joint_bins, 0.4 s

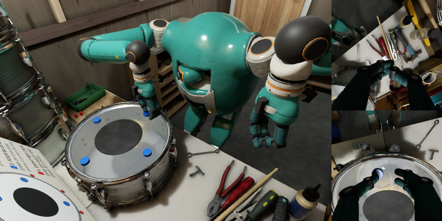R joints 107 47 -62 120 97 -98 16, 377 -42 930, -1 0 -100, 15 99 -1, 34, tips 0 -26 146, 12 25 147, -12 25 146. L joints 84 106 -36 123 -65 100 99, 370 349 1028, 1 1 -100, 61 80 1, 0, tips 0 -1 139, 12 7 141, -12 0 145. Torso joints 404. Base. Camera 718 385 1378, -55 -54 -64, -65 75 -7

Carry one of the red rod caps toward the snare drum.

117 172 149 137 143 119 71 36 128 135 126 128 123 126 128 123 127 128 128 128 128 128 128 128 0 128 128 128 128 128 128 128 128 128 128 128 128 128
